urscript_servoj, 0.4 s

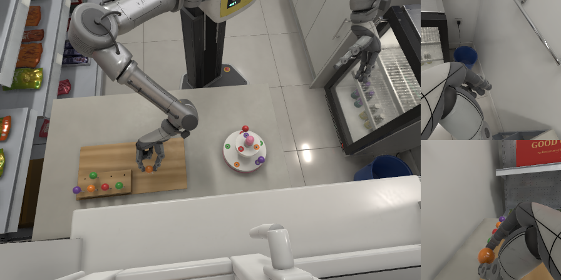R joints 87 97 -118 112 -143 93 0, 446 -693 148, 47 -55 -69, -55 -80 25, 11, tips 15 30 134, 17 67 135, 7 47 71, -11 44 62. L joints 84 43 -50 99 -117 90 -40, 653 -11 340, 30 -69 -66, -60 -67 44, 104, tips 9 10 133, 25 -112 135, 6 -113 135, -11 -113 131. Torso joints 712. Base. Camera 727 -667 950, -27 24 -93, 63 78 2
servoj([1.5251, 1.6972, -2.0555, 1.9563, -2.5004, 1.6199, 0.0017]) # right
rq_move(228) # right
set_thumb([0.015, 0.030, 0.134]) # right
set_index([0.017, 0.067, 0.135]) # right
set_middle([0.007, 0.047, 0.071]) # right
set_ring([-0.011, 0.044, 0.062]) # right
servoj([1.4648, 0.7542, -0.8787, 1.7361, -2.0340, 1.5645, -0.6934]) # left
rq_move(0) # left
set_thumb([0.009, 0.010, 0.133]) # left
set_index([0.025, -0.112, 0.135]) # left
set_middle([0.006, -0.113, 0.135]) # left
set_ring([-0.011, -0.113, 0.131]) # left
set_torso([0.712])
set_base([0.000, 0.000, 0.0000])

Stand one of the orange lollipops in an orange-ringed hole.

servoj([1.5817, 1.5475, -2.0032, 1.9940, -2.4351, 1.7206, 0.0107]) # right
rq_move(255) # right
set_thumb([0.016, 0.044, 0.130]) # right
set_index([0.019, 0.053, 0.131]) # right
set_middle([0.007, 0.048, 0.068]) # right
set_ring([-0.011, 0.047, 0.060]) # right
servoj([1.4662, 0.7544, -0.8779, 1.7366, -2.0330, 1.5657, -0.6932]) # left
set_base([0.000, 0.000, 0.0003])
